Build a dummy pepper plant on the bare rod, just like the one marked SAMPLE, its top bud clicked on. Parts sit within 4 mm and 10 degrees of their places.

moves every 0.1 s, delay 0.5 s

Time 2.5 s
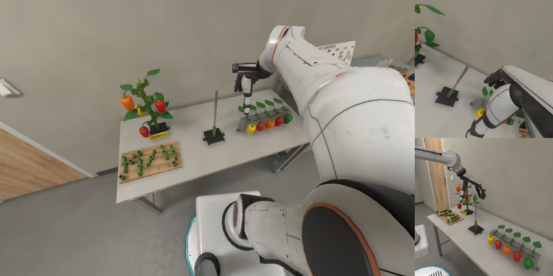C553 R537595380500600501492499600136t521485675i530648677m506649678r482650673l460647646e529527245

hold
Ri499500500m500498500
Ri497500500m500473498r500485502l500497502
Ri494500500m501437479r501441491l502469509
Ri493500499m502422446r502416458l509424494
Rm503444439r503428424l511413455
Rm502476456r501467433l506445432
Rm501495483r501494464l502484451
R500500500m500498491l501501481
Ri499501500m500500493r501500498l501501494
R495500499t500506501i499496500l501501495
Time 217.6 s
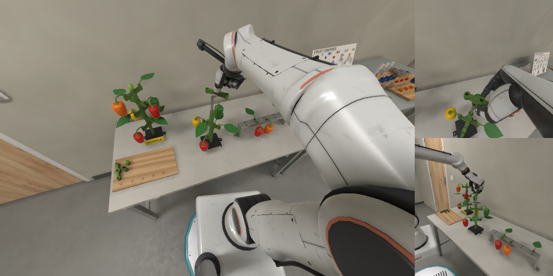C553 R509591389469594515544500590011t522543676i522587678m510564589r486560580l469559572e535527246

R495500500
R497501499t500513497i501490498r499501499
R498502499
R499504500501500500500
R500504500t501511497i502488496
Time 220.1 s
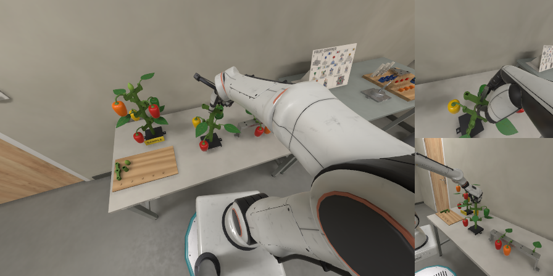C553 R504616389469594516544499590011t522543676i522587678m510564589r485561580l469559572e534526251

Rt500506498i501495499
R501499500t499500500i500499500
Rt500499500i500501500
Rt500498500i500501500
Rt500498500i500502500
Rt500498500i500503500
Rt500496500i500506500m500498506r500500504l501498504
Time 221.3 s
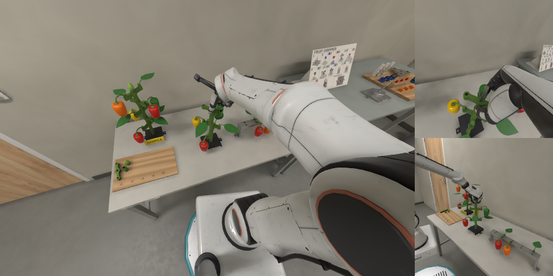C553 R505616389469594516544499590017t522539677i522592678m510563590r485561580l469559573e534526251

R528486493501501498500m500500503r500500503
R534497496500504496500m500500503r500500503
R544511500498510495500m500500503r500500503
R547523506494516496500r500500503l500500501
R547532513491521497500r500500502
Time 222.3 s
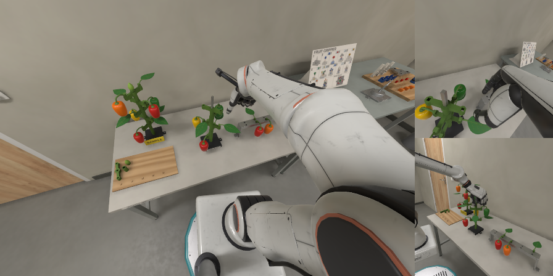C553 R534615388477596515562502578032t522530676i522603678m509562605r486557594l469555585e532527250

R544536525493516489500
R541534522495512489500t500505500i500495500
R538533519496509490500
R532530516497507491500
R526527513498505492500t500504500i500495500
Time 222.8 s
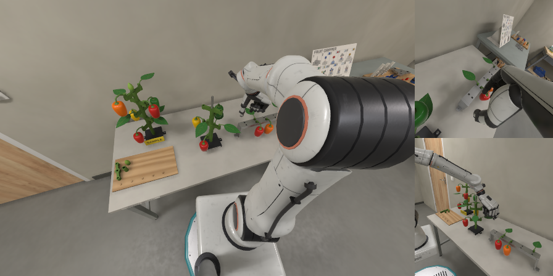C553 R559635399490600502588507548032t522530676i522603678m509562605r486557594l469555585e533528283

R518522508499502494500
R510515504500501496500t500501500i500498500l501500499
R505509501t500506499i500494499m500500498r500500497l501501498
R501504500500500499500t499500500i499499500m500500501r499500500l501500500
Rt500504499i500495499m500500499r500500499l500500499
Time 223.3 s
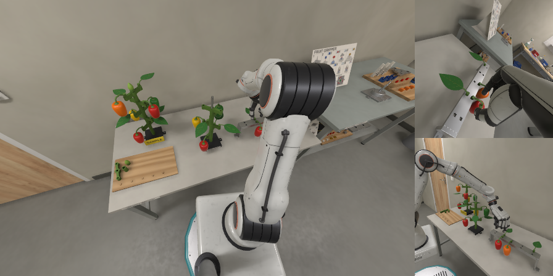C553 R579651408504600493595498533024t522535676i522599678m509562605r486557594l469555585e536538307

R500499500t499498500i499502500m500500502r500500502l500500501
Rm500500501
Rt500498501r500500501
hold
hold
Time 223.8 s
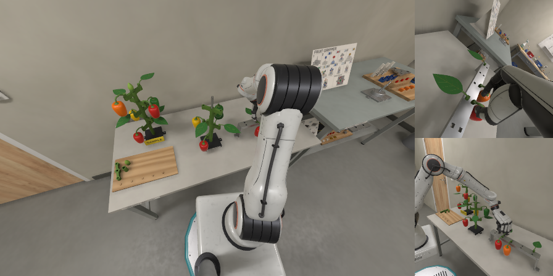C553 R582656409507599492595495532018t522539676i522594678m509562605r486557593l470555584e537540311

hold
hold
hold
R499499499
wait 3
R499503500501501500500t500506500i500496500
R498508502
R498511503500501499500t500506500
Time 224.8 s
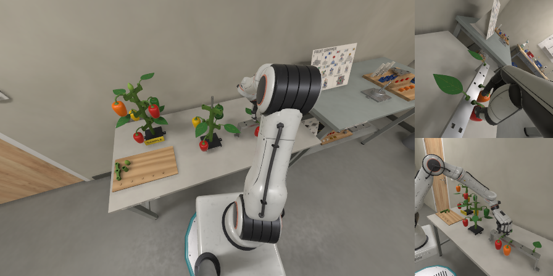C553 R582656409508599492595495532020t521538677i521595678m509562606r486557594l470556584e537540311

R498511502500501499500t500504500i500496500
R499510500i500496500
R500507499t499500500i499500500
R500504499t500506499i500495499m500500498r500500499l501500499
Rt499500500i500498500m499500500r500500499l501500500
Rt501505499i501496499m500500499
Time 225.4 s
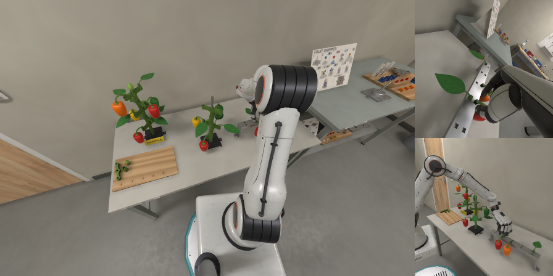C553 R581661411508599493595494530011t522544677i522591678m509561606r486557594l470556584e537542314

Rt501509498i501492498m500500496r500501496l500500497
Rt502517495i503484495r500500496
Rt502518494i503482494m500500495r500500496l501501496
Rt501516494m500500495r500500496l501501496
R500496499t501516494i502484494r500500496
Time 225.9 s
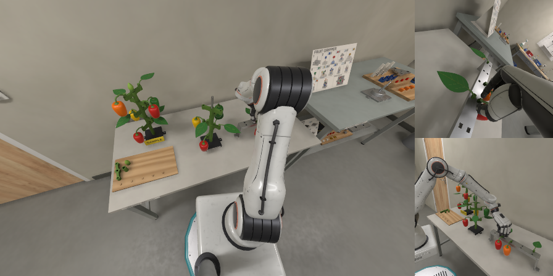C553 R581663411508599493595494530005t521548676i522587678m509561605r486557593l470556584e537543315

R500490499m500500496r500501496l500501497
R500485499m500500496r500501496l500501497
R500482500m500500496r500501496l500501497
R500483500m500500496r499501496l500501497
R500486499m500501496l500501497
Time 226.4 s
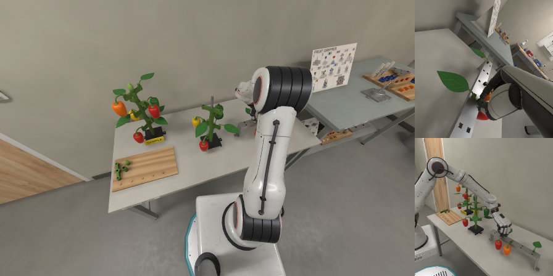C553 R581663411508599493595494530000t522554675i523582676m509562598r486557587l470557579e537543315

R500492499r499502498
R501495499
Rm500501499r500502499l500501499
R500499499
hold
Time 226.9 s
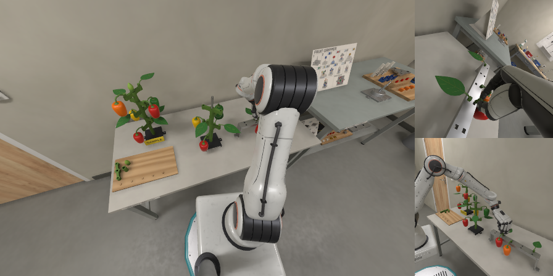C553 R581655411508599493595494530000t522554675i523582676m509562592r486559582l469558574e536540312

hold
R497492498500499500500
R493485496499497499500
R484477493497494499500
R474473490495490499500
R465468487494487498500
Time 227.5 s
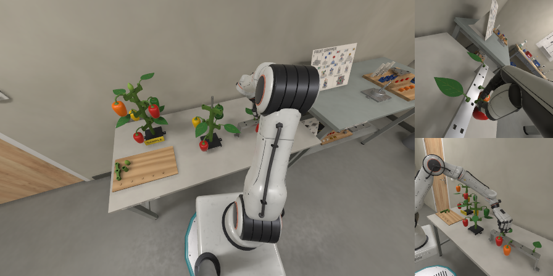C553 R581654411508599493595494530000t522554675i523582676m510564589r486561580l468560572e536540311

R458464483494485497500
R455464480494485497500
R455465479494484498500
R454466479495484498500
R454466478496485499500
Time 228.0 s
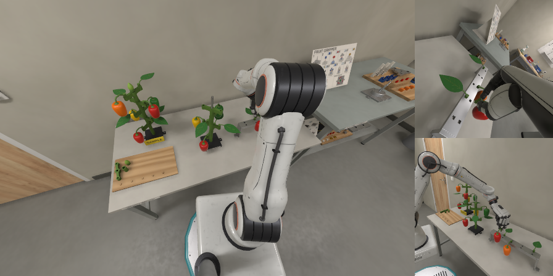C553 R573644408511599489591494541000t522554675i523582676m510564589r486561580l468560572e532535302

R454467477496486499500
R455467477497487500500
R455468477499487501500
R459469478500488501500
R465474482500490502500
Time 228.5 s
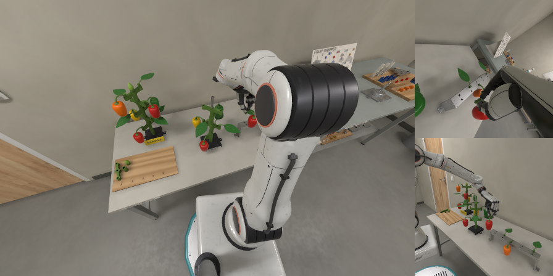C553 R549625397522597486574493566000t522554675i523582676m510564589r486561580l468560572e528528283

R470478485500492503500
R476485490501494503500
R483492494501495503500
R489500497500496502500
R494506500
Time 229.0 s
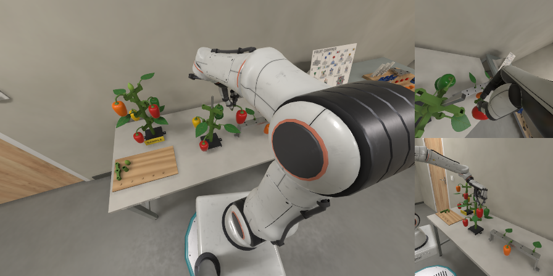C553 R526608386526596491556492582000t522554675i523582676m510564589r486561580l468560572e530526267

R497505501500499501500
hold
R501499499
hold
hold
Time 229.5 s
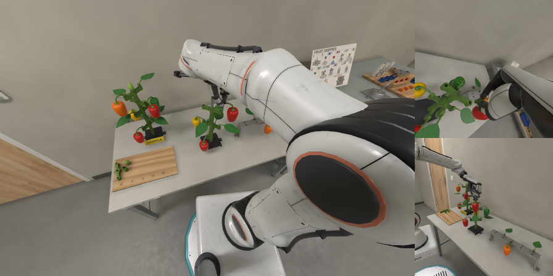C553 R515604383524597495548492587000t522554675i523582676m510564589r486561580l468560572e532526263

hold
hold
hold
hold
hold
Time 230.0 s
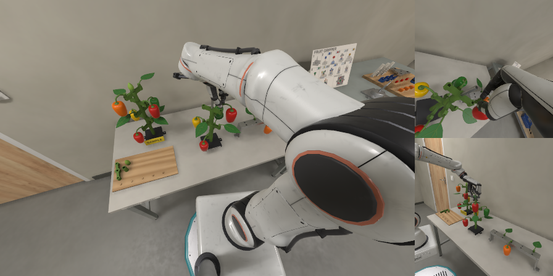C553 R514605383523597496548493588000t522554675i523582676m510564589r486561580l468560572e532526263

hold
R501500500
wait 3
R501500499499500499500
R500502499499500498500
R498504500499500497500
R498505500499500497500
R499504501499499498500
R501504500
R502504500
R503503500
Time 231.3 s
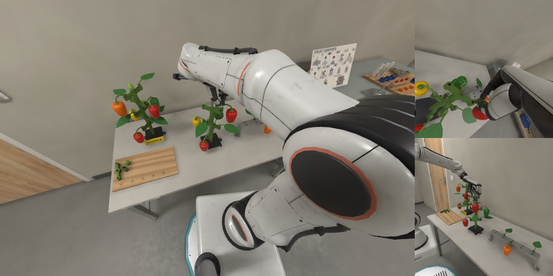C553 R514606383526596494547492588000t522554675i523582676m510564589r486561580l468560572e531526264

R502502500
R501503499
R500504499
R500504499
R501504499
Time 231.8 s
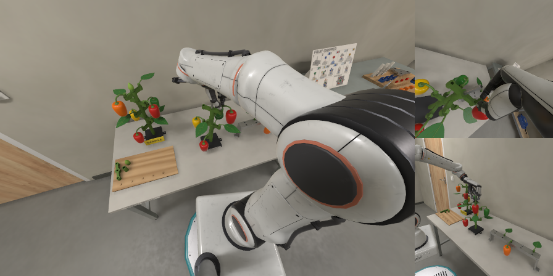C553 R514608384528596494547493588000t522554675i523582676m510564589r486561580l468560572e530526266

R501504499
R501505499t503516495r500501499
R501505499
R501504500
hold
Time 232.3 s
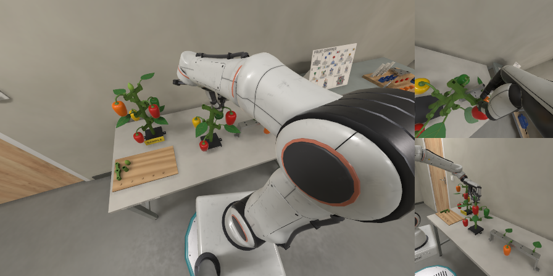C553 R514611383528596494547493588000t522554675i523582676m510564589r486561580l468560572e530526266

hold
hold
R501499499
R501497499
R501495499
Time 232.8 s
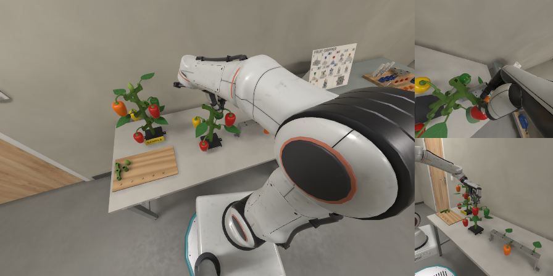C553 R514612384528596494546492588000t522554675i523582676m510564589r486561579l468560572e530526267

R501494499
R502494499
R502494499
R501494500
R501495500
R501495499
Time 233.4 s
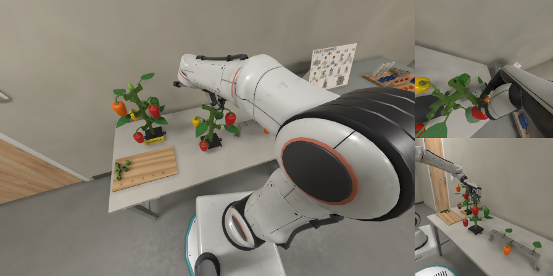C553 R514611383527596494547492588000t523554675i523582676m510564589r486561579l468560572e530526266

R500494499500501499500
R499495500499501498500
R497498502499502497500
R496500502498503497500
R495500503498503496500
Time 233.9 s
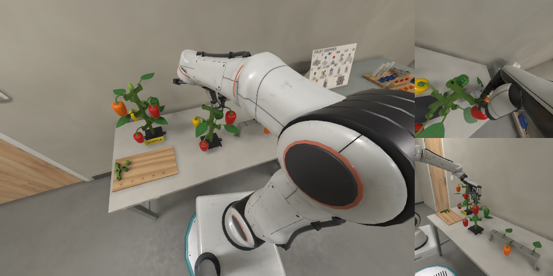C553 R515609383527596494547493588000t523554675i523581676m510564589r486561579l468560572e531526265

R495500503498503495500
R495499503499504496500
R497500502499503497500
R499502501499502498500
R502503500t501516494
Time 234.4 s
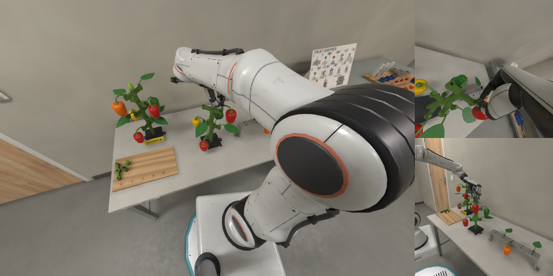C553 R513607384531595491549492587000t523554675i523582676m510564589r486561579l468560572e528526270

R503503500
R502504500
R501505499
R501499499
R502499499
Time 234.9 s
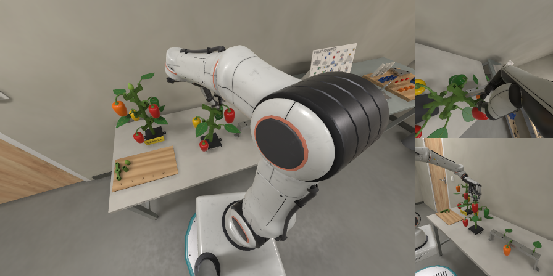C553 R512608385536592487553491584000t522554675i523582676m510564589r486561579l468560572e525527275

hold
hold
hold
hold
R502499499
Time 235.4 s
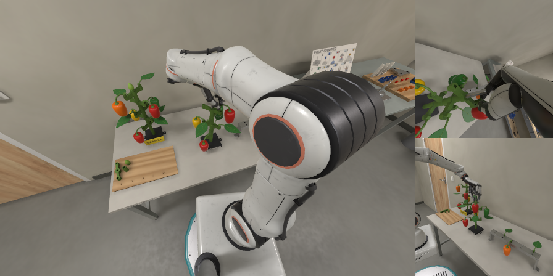C553 R512608385536592487553491584000t521554675i523582676m510564589r486561579l468560572e525527276

R502497499
R502495499
R501494498502501503500
R500496497504502505500
R501499497504502504500
R502502498
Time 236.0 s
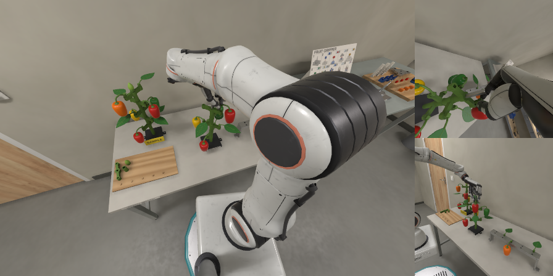C553 R512608385536592487553491584000t522554675i523582676m510564589r486561579l468560572e525527275

R503503500
R503503500
R501503499
R500503499
R500505499
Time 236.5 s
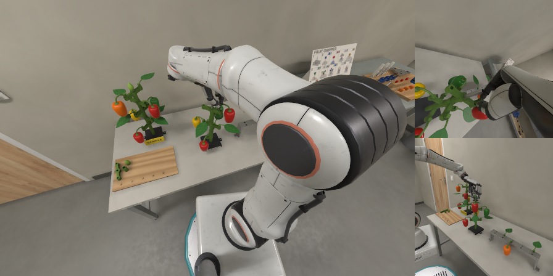C553 R512607385531595490556490582000t522554675i523582676m510564589r486561579l468560572e527526272

R500507499
R501499499
Rt505515495i503483494
hold
hold
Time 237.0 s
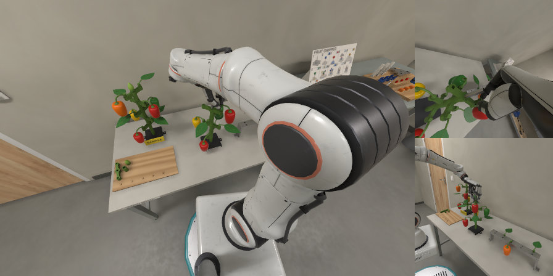C553 R512608385531595491556490582000t521555675i523582676m510564589r486561579l468560572e527526273

hold
hold
R501499499
R501498499
R501496499
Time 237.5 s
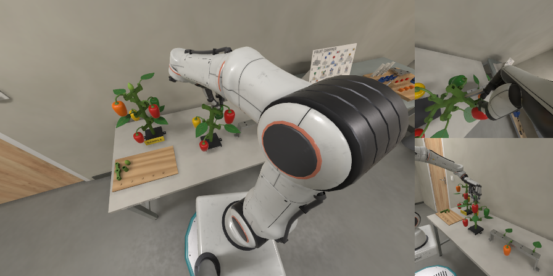C553 R512608385531595490556490582000t522554675i523582676m510564589r486561579l468560572e527526273

R499495499
R499496499500499500500
R500500500
R502503500
R503503499t501515495
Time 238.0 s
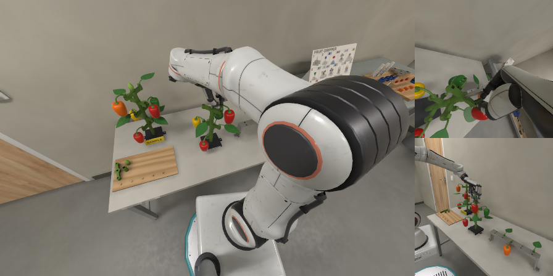C553 R513608385531595490556490582000t523554675i523582676m510564589r486561579l468560572e527526272

R502503499
R501503499
R500504499
R501499500
R501499499
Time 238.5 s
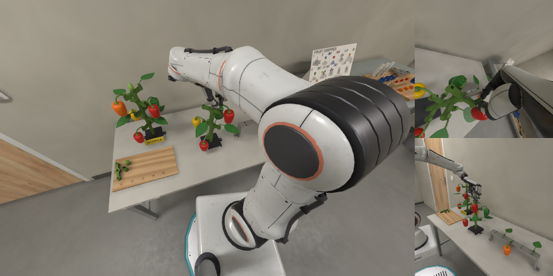C553 R512608385531595490555490583000t523554675i523582676m510564589r486561579l468560572e527526272

hold
hold
hold
hold
hold
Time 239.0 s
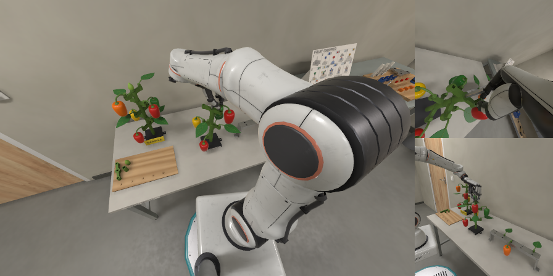C553 R512608385531595491555490583000t522554675i523581676m510564589r486561579l468560572e527526272

hold
R501501499
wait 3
R501499500
hold
R501499499
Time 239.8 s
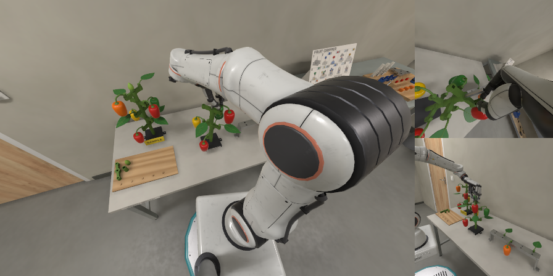C553 R512608385531595491555490583000t522554675i523581676m510564589r486561579l468560572e527526272

R502498498
hold
R501499499
hold
R501501499
R501502499
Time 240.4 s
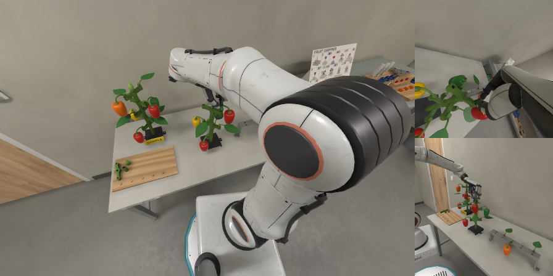C553 R513608384531595490555490583000t522554675i523581676m510564589r486561579l468560572e527526272

hold
R500502500
R500501500
R500499499
hold
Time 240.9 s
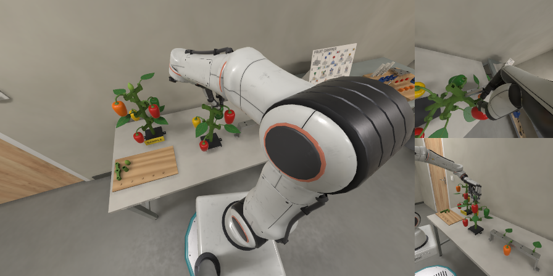C553 R513608384531595491555490583000t522554675i523581676m510564589r486561579l468560572e527526272

R500501499
hold
R501501499
R501502499
R501501500
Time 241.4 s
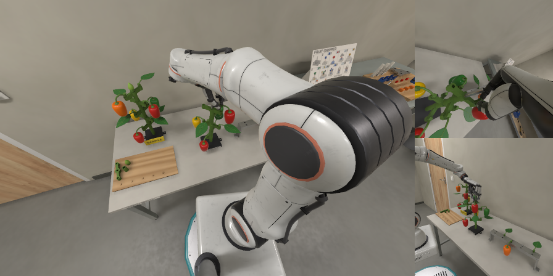C553 R512608384531595491555490583000t522554675i523581676m510564589r486561579l468560572e527526272

R500500501
R500500500
R501500498
R501501498
hold
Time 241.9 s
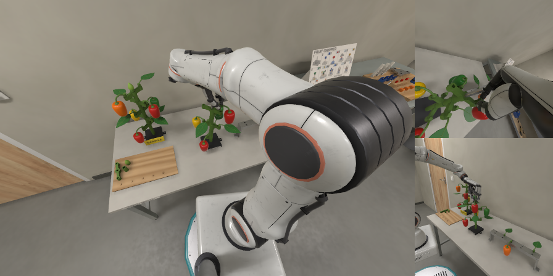C553 R512608384531595491555490583000t522554675i523581676m510564589r486561579l468560572e527526272

R501502500
R501501500
R501500501
hold
hold
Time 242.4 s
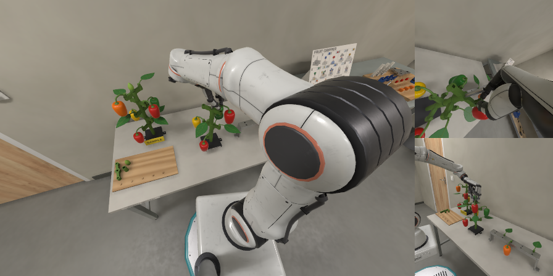C553 R512608384531595491555490583000t522554675i523581676m510564589r486561579l468560572e527526272

R501501499t503516494i503483494
hold
hold
R502500501
R503499501
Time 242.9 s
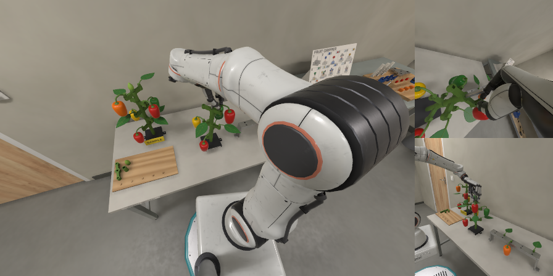C553 R512608385531595490555490583000t522554675i523581676m510564589r486561579l468560572e527526272

hold
R502499498
R502498498
R501499499
hold
R500501499
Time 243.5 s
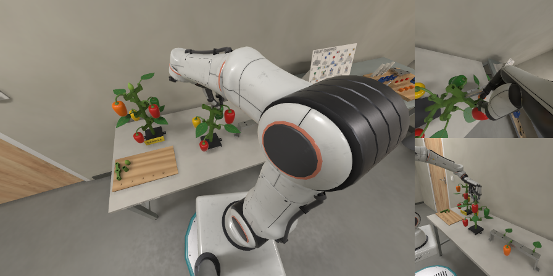C553 R513608385531595490555490583000t522554675i524581677m510564589r486561579l468560572e527526272

R501502499
hold
hold
R500501499
R500499497
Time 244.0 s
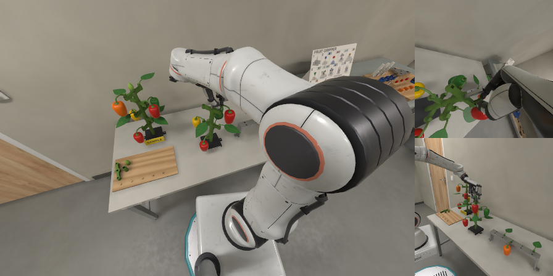C553 R513608385531595491555490583000t523554675i524581676m510564589r486561579l468560572e527526272

R501500497
R501499498
R500498499
R500499500
R500498500
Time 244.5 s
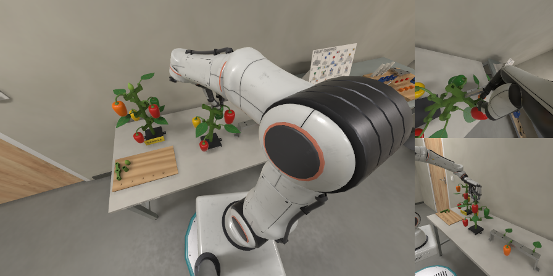C553 R513608385531595491555490583000t523554675i524581677m510564589r486561579l468560572e527526272

R500498499
hold
R500500499
R500501500
hold
